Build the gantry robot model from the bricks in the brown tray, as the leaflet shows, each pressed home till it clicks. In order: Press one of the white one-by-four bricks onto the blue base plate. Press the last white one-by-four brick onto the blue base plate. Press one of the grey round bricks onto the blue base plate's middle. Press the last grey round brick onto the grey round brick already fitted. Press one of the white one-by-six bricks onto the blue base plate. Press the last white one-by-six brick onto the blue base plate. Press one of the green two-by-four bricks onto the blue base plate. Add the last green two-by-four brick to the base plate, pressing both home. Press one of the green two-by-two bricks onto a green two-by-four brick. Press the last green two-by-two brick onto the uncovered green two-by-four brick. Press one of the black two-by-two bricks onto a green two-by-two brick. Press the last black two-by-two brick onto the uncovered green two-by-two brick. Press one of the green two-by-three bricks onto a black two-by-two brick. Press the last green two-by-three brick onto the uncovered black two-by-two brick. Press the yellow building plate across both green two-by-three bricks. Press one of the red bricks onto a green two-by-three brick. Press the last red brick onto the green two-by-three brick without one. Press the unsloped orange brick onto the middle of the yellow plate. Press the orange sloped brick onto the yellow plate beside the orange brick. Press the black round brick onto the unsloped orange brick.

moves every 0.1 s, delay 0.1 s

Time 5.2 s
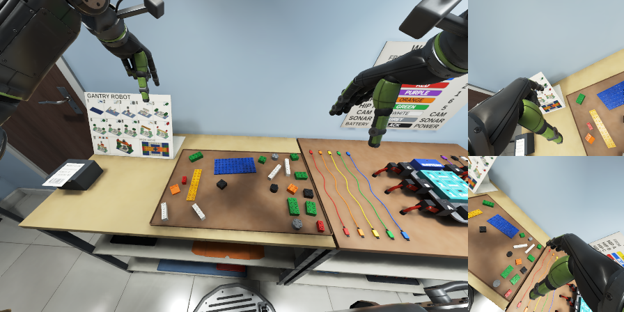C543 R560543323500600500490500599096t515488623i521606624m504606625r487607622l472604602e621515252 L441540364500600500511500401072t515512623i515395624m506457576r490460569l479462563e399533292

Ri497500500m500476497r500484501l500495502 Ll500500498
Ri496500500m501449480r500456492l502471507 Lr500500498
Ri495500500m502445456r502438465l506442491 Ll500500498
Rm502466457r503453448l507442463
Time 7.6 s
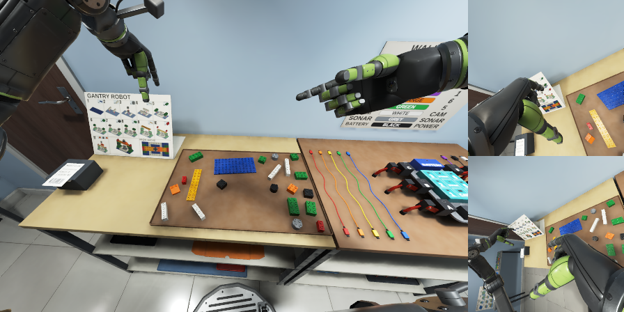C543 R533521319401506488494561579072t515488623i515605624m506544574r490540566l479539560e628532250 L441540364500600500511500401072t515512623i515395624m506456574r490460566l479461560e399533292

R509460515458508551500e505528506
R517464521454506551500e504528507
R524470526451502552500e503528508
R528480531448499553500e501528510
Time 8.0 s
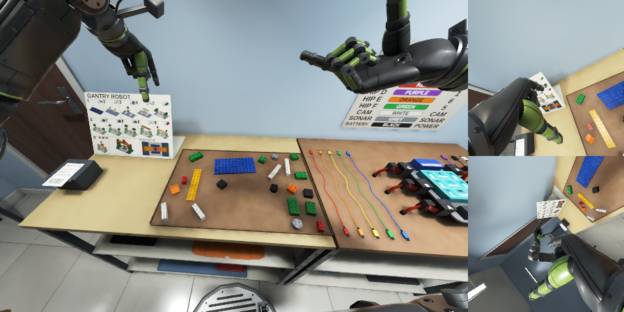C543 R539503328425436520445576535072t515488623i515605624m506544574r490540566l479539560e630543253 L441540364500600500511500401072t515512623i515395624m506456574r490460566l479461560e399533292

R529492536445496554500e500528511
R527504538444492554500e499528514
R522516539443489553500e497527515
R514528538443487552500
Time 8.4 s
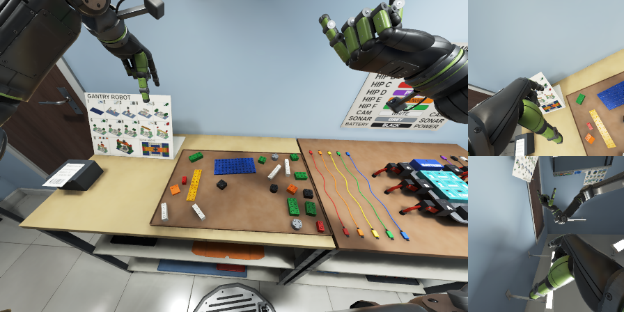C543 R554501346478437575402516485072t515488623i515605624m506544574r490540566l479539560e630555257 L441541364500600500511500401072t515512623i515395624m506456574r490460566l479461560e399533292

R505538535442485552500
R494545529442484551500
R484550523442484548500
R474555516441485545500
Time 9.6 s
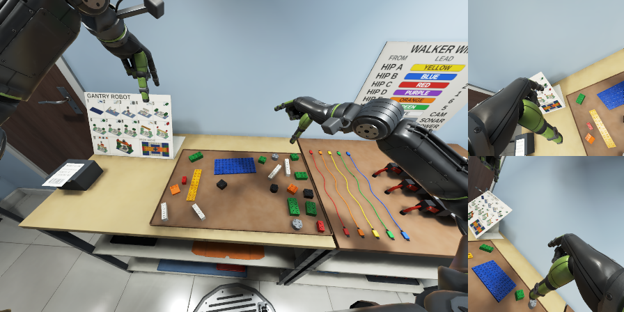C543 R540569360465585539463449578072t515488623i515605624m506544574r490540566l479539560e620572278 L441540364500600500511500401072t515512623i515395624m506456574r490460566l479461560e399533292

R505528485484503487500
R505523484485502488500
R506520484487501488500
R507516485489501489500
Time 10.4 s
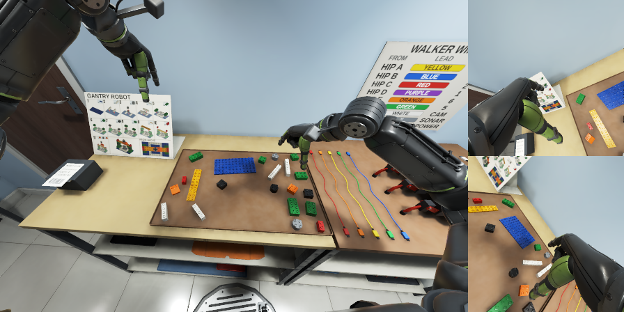C543 R546587347495600504459494591072t515488623i515605624m506544574r490540566l479539560e617570284 L441540364500600500511500401072t515512623i515395624m506456574r490460566l479461560e399533292

R502503494497500496500
R501501496
hold
hold
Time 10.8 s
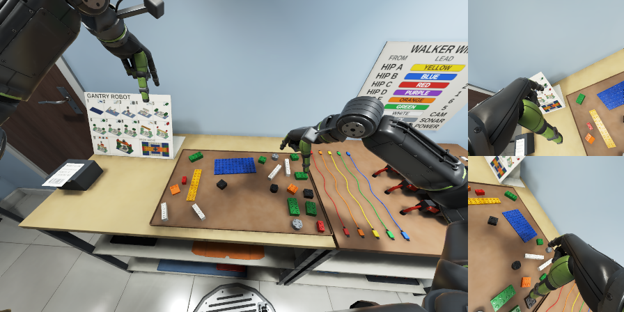C543 R547589345500600500459500591072t515488623i515605624m506544574r490540566l479539560e617570285 L441540364500600500511500401072t515512623i515395624m506456574r490460566l479461560e399533292

hold
hold
R499498499
R499497498
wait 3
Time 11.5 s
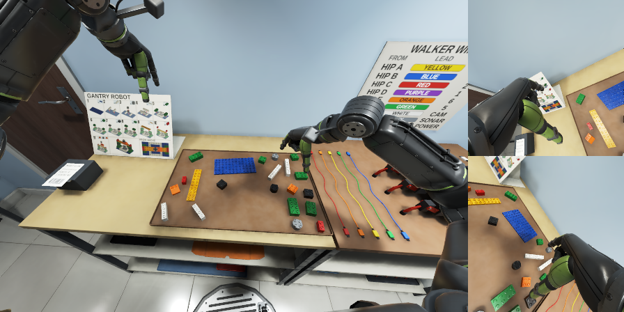C543 R547588345500600500459500591072t515488623i515605624m506544574r490540566l479539560e617570285 L441540364500600500511500401072t515512623i515395624m506456574r490460566l479461560e399533292

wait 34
R493501497t500508502i500490502
R484504494500499500500t500512502
R471509491500497500500t500511501i500491501
R460515488500496500500t500504500i500495500
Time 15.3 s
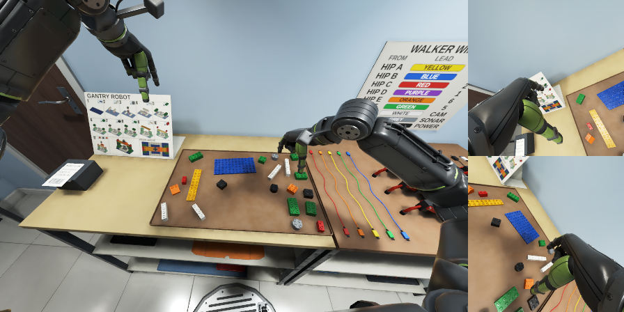C543 R543590344500600500458500591058t515497625i515596626m506544574r490540566l479539560e615571287 L441540364500600500511500401072t515512623i515395624m506456574r490460566l479461560e399533292

R452520485500496500500t500502500i500496500
R447523483500495500500t500502500i500497500e468517526
R445523483500495499500t500515501i500486501m500500498r500500498l500500498
R446522483500495500500t500503500i500496500m500500499r500499500l501500500
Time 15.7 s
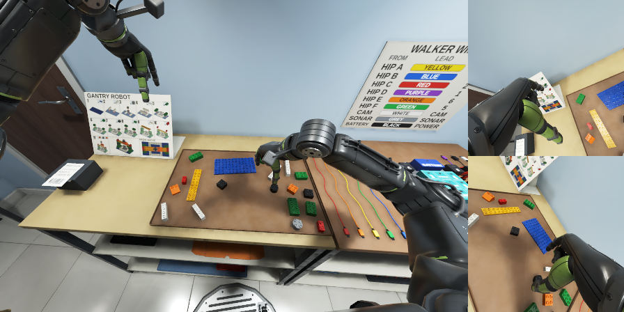C543 R522599338500600500452500588051t515501625i515591626m506544574r490540566l478539560e605578296 L441540364500600500511500401072t515512623i515395624m506456574r490460566l479461560e399532292

R446522483500495500500t500513500i501487500m500500498r500500498l501501498
R446523484500495500500t500494499i500508499m500500501r500500501l500500501
R446524484500495500500l500500501
R446524483500495501500
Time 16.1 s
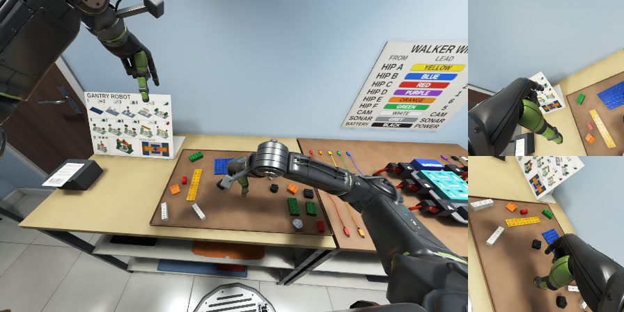C543 R498609331500600499445501584041t515508625i515585626m506543573r490540565l479539559e586586306 L441540364500600500511500401072t515512623i515395624m506456574r490460566l479461560e400532292

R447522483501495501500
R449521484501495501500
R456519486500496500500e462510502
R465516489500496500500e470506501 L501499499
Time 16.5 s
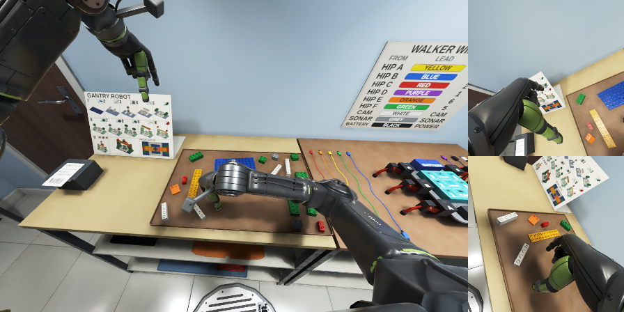C543 R476619324500600499439500580050t515502624i515591625m506544574r490540566l479539560e566594309 L441540364500600500511500401072t515512623i515395624m506456574r490460566l479461560e400532292

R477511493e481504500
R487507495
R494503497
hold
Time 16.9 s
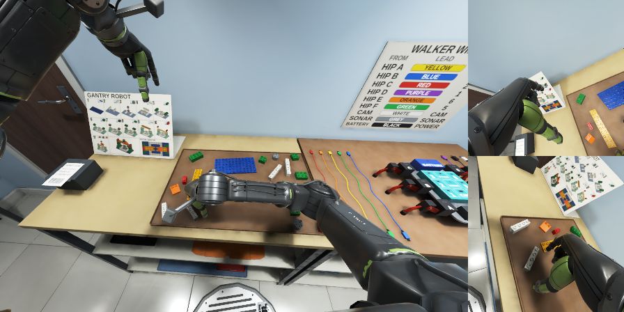C543 R466624321500600499437501578051t515502624i515591625m506544574r490540566l479539560e556596309 L441540364501600500511500401072t515512623i515395624m506456574r490460566l479461560e400532292

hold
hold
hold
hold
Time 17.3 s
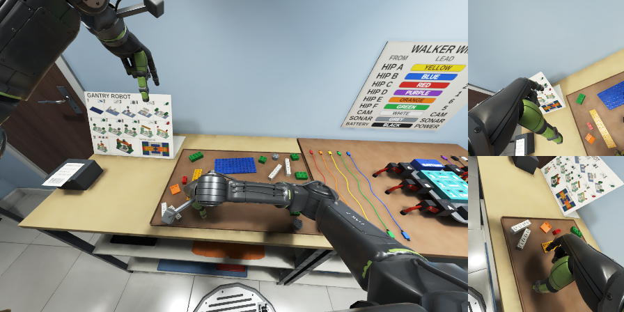C543 R466624321500600500437500578051t515502624i515591625m506544574r490540566l479539560e556596309 L441540364501600500511500401072t515512623i515395624m506456574r490460566l479461560e400532292

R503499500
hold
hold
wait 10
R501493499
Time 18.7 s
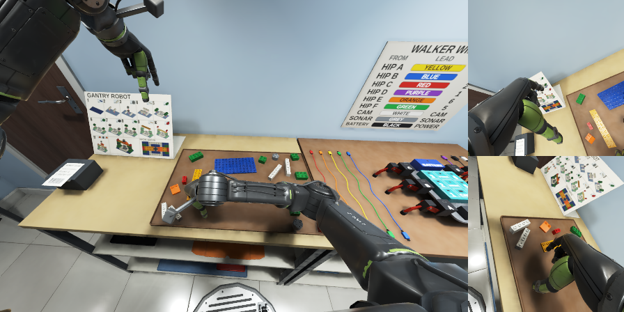C543 R467624322500600500437500578051t515502624i515591625m506544574r490540566l479539560e556596309 L441540364501600500511500401072t515512623i515395624m506456574r490460566l479461560e400532292

R501486498500499501500
R500476498
R501468498
R500466498
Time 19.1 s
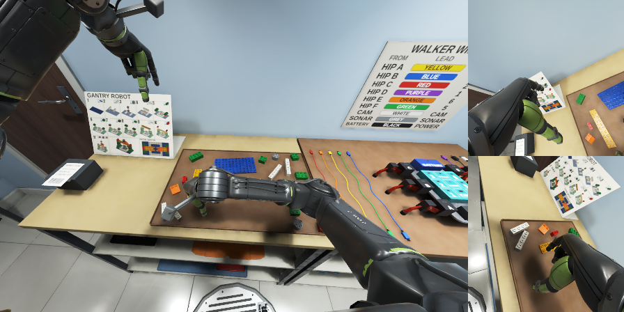C543 R466619321499600499437500577051t515502624i515591625m506544574r490540566l479539560e556594310 L441540364501600500511500401072t515512623i515395624m506456574r490460566l479461560e400532292

R500470498500500501500
R501479498
R501489499
R501496499
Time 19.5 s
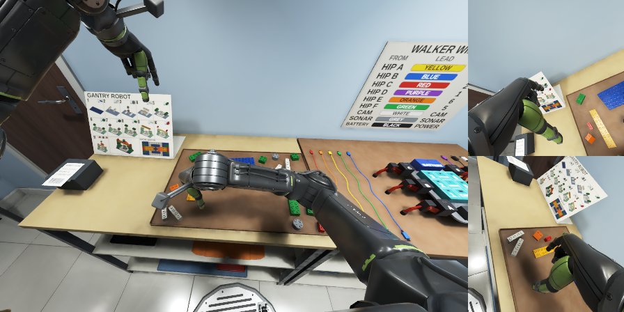C543 R466607321498600499437499577051t515502624i515591625m506544574r490540566l479539560e553589313 L441540364501600500511500401072t515512623i515395624m506456574r490460566l479461560e400532292

R501498499
hold
hold
B500503500
B502512499
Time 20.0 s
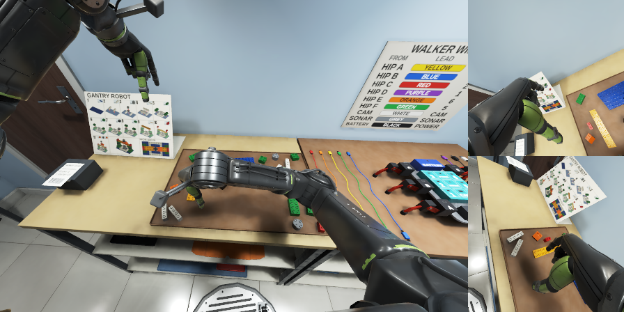C543 R466606321498600499437499577051t515502624i515591625m506544574r490540566l479539560e552588313 L441540364501600500511500401072t515512623i515395624m506456574r490460566l479461560e400532292

B503524497
B504530496
B504526497
B502514499
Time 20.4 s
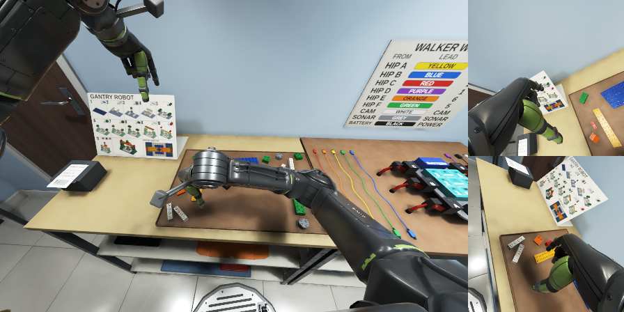C543 R466606321498600499437499577051t515502624i515591625m506544574r490540566l479539560e551588313 L441540364500600500511500401072t515512623i515395624m506456574r490460566l479461560e399532292

hold
hold
hold
hold
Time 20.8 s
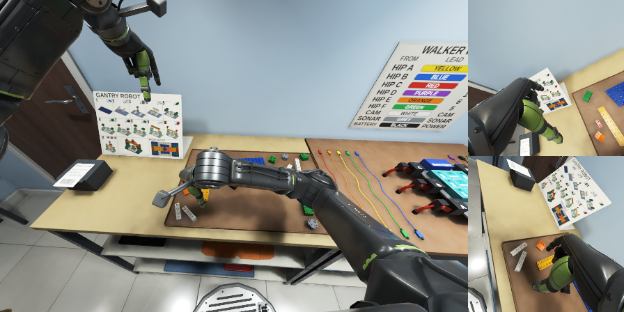C543 R467606321498600499437499577051t515502624i515591625m506544574r490540566l479539560e554588313 L443540364500600500511500401072t515512623i515395624m506456574r490460566l479461560e401532292

hold
hold
hold
hold
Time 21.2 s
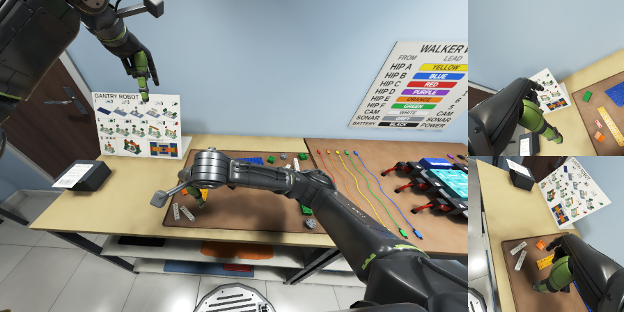C543 R466606321498600499437500577051t515502624i515591625m506544574r490540566l479539560e553588313 L441540364501600500511500401072t515512623i515395624m506456574r490460566l479461560e400532292

hold
hold
R500499499 L500499499
hold
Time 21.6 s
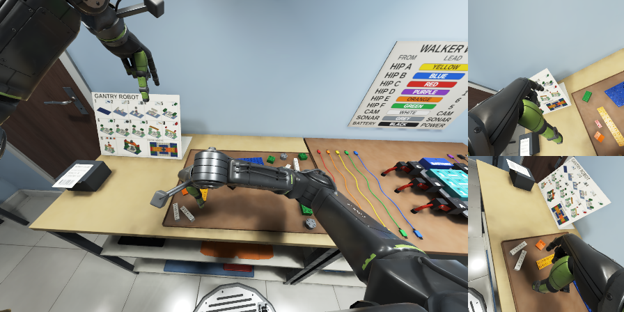C543 R466606321498600499437499577051t515502624i515591625m506544574r490540566l479539560e552588313 L441540364500600500511500401072t515512623i515395624m506456574r490460566l479461560e400532292

hold
hold
hold
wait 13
R499503499500499500500t500501500i500498500
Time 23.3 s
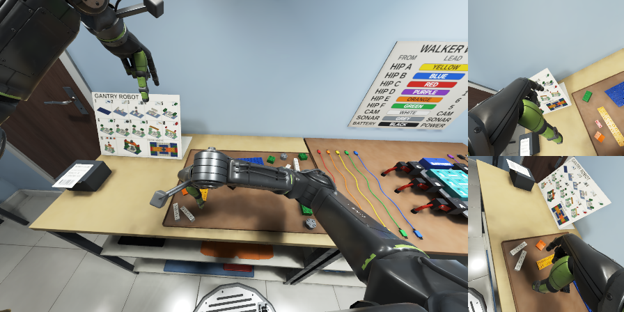C543 R466606321498600499437499577051t515502624i515591625m506544574r490540566l479539560e552588313 L441540364501600500511500401072t515512623i515395624m506456574r490460566l479461560e400532292

R495508498500498500500t500506500i500493500m500500499r500500499l500500499
R489519496500495500500t500501500i500498500m500500501r500500501l501500500
R485528495501493500500i500501500m500500501r500500501
R485531496501493500500t500498500r500500501
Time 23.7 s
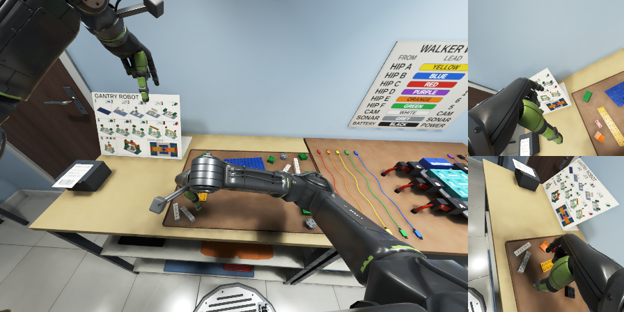C543 R463612320499600499433500574046t515505625i515588625m506543574r490540566l479539559e551590312 L441540364501600500511500401072t515512623i515395624m506456574r490460566l479461560e400532292

R487528496500494501500
R491520497500496501500m500500499
R495512497
R498505499
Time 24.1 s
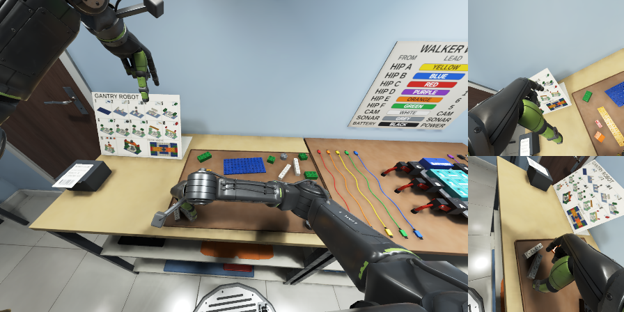C543 R457623319499600500427499569048t515504625i515590625m506544574r490540567l479539560e550595309 L441540364501600500511500401072t515512623i515395624m506456574r490460566l479461560e400532292

hold
hold
L501499499
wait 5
R501504498
R500510498500499500500
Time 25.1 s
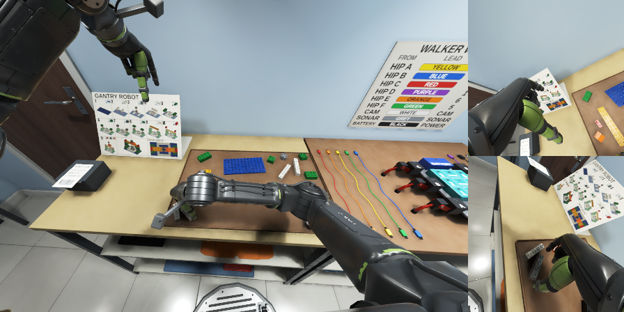C543 R457624319498600500427499569048t515504625i515590625m506544574r490540567l479539560e550596309 L441540364501600500511500401072t515512623i515395624m506456574r490460566l479461560e400532292

R500513498
R501513499
R501509500
R501504500
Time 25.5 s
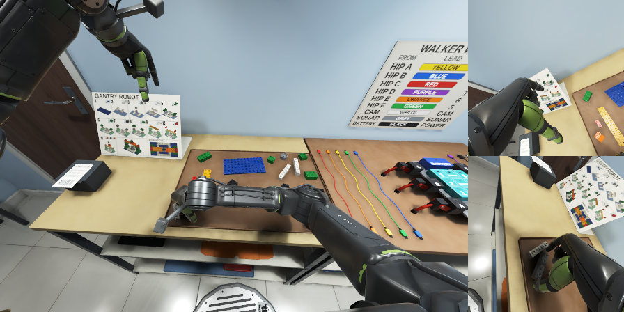C543 R457629318499600500427499568048t515504625i515590625m506544574r490540567l479539560e550599307 L441540364501600500511500401072t515512623i515395624m506456574r490460566l479461560e400532292

hold
hold
R501499499t500504500i500494500
hold
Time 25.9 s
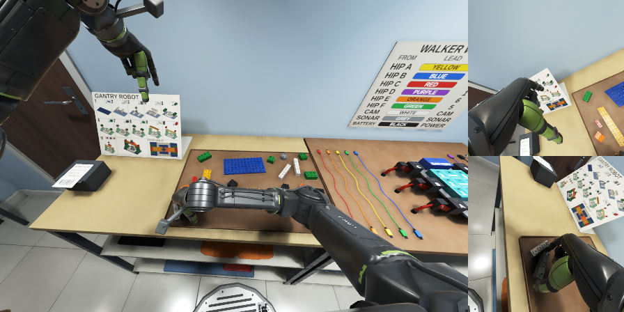C543 R457630318499600500427499568048t515504625i515590625m506544574r490540567l479539560e551599307 L441540364501600500511500401072t515512623i515395624m506456574r490460566l479461560e400532292

Rt500504500i500494500
R501499499t500504500i500494500
hold
Rt500510500i501489500m500500499r500500498l500500499
Rt501523498i502478497m500500497r500500497l500500497
Rt502533494i503469493r500500497
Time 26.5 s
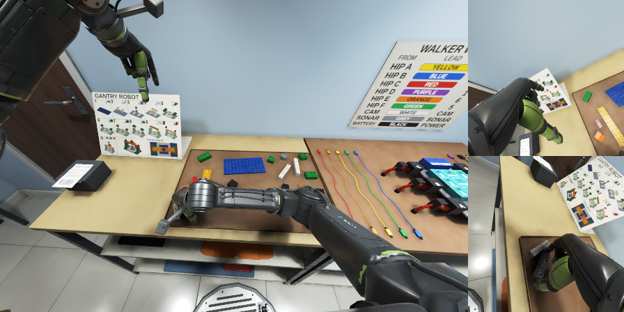C543 R457630318499600500427499568040t515508625i515582625m506544573r490540566l479539559e551599307 L441540364501600500511500401072t515512623i515395624m506456574r490460566l479461560e400532292

Rm500500497r500500497l501500497
Rt502534493i503468492m500500497r500500497l501500497
Rt502533494m500500497r500500497
Rm500500497r500500497l500500498
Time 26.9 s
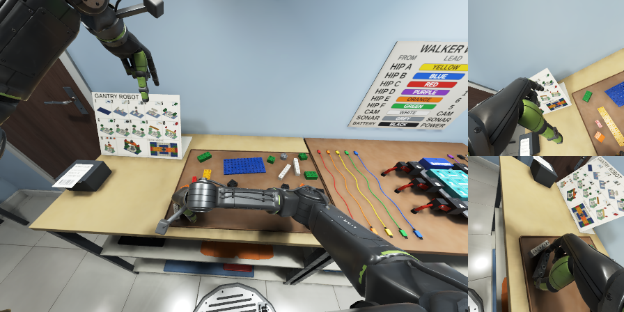C543 R457630318499600500427499568038t515509624i514581625m506544569r490540562l479539555e551599307 L441540364501600500511500401072t515512623i515395624m506456574r490460566l479461560e400532292

Rm500500497r500500497l500500498
hold
Rm500500497r500501498l500501498
hold
hold
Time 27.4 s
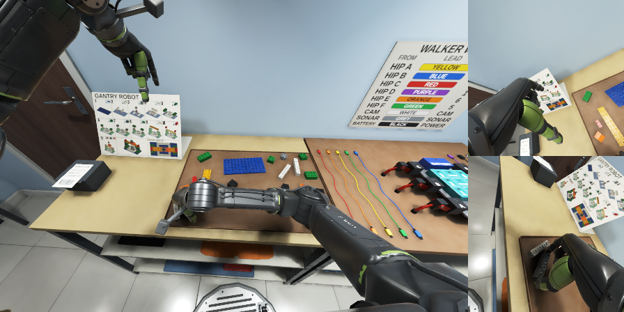C543 R457630318499600500427499568038t515509624i514581625m506544566r490540558l479539553e551599307 L441540364501600500511500401072t515512623i515395624m506456574r490460566l479461560e400532292

Rm500501498r499501499l500501499
hold
hold
Rt501534494r500501499l500501499
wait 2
R501498500
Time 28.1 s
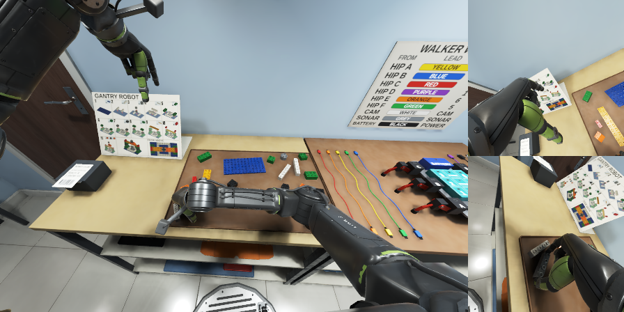C543 R457630318499600500427499568039t515509624i514581625m506545563r490542556l478542551e551599307 L441540364501600500511500401072t515512623i515395624m506456574r490460566l479461560e400532292

R504491502501501500500
R508483506501503500500e504490507
R517475514500506500500
R527471524499508500500
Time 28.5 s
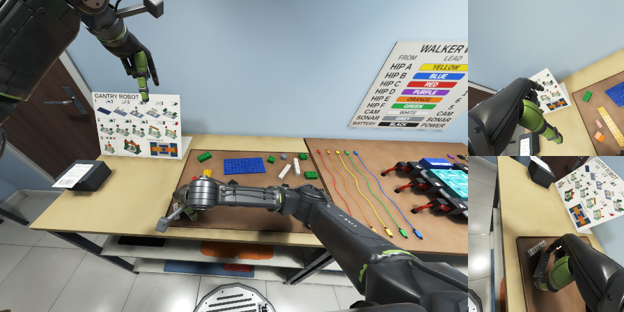C543 R458627320499600501428499569039t515509624i514581625m506545563r490542556l478542550e551597308 L441540364501600500511500401072t515512623i515395624m506456574r490460566l479461560e400532292

R536477534499511500500
R543485541500514501500
R546492544500515501500
R546495544500515500500
